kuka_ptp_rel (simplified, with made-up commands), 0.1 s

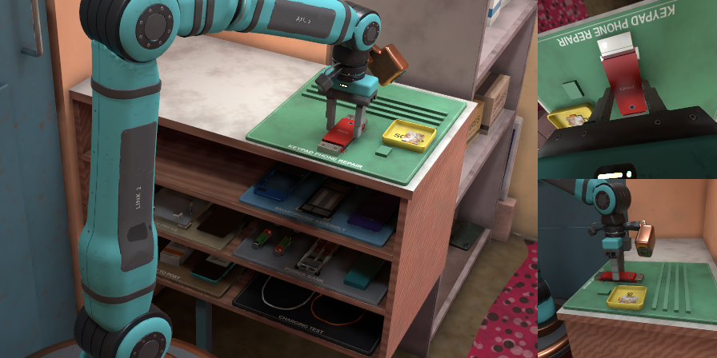R joints 18 0 111 0 69 -18, 609 -177 852, 0 0 -100, 1 100 0, 49. Camera -918 -761 1738, 76 37 -53, 46 -89 4

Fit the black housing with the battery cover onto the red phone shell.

GRIP(64.0)
